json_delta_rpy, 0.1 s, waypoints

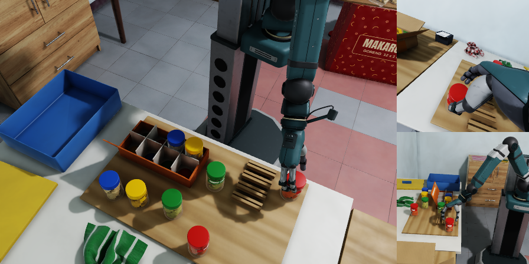R 383 -472 886, 40 0 -92, 7 -100 3, 65, tips 15 7 124, 21 87 125, 4 87 125. Base. Camera 429 -975 1632, -37 49 -79, 79 61 0

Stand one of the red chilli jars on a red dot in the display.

{"arm": {"position": {"x": 0.0, "y": -0.1, "z": -14.1}, "rotation": {"roll": -0.1, "pitch": 0.1, "yaw": -0.8}, "grip": 0.46, "thumb": {"thumb_x": 0.0, "thumb_y": 13.0, "thumb_z": 0.0}, "index": {"index_x": 0.0, "index_y": -12.0, "index_z": 0.0}, "middle": {"middle_x": 0.0, "middle_y": -12.0, "middle_z": 0.0}}}
